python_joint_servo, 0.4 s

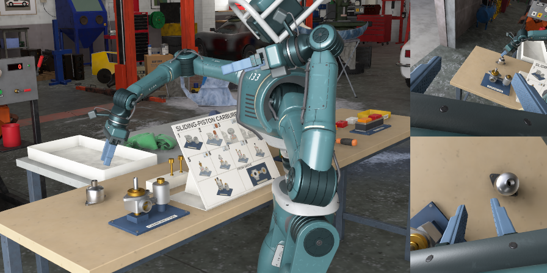R joints 101 37 -115 90 -97 57 38, 578 -183 167, 35 5 -94, 32 -95 7, 37. L joints 10 67 92 143 -50 99 28, 188 295 512, 84 -46 -29, -49 -87 -7, 110. Torso joints 486. Base. Camera 308 1535 659, -3 -97 -24, -100 4 -2
right.servo_j([1.762, 0.641, -2.004, 1.571, -1.692, 1.000, 0.658])
right.gripper.move(0.037)
left.servo_j([0.172, 1.164, 1.612, 2.500, -0.871, 1.736, 0.489])
left.gripper.move(0.110)
torso.move(0.486)
base.move(0.000, 0.000, 0.000)

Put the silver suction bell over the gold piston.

right.servo_j([1.613, 0.663, -1.952, 1.278, -1.552, 0.898, 0.261])
left.servo_j([0.172, 1.163, 1.612, 2.500, -0.871, 1.737, 0.488])
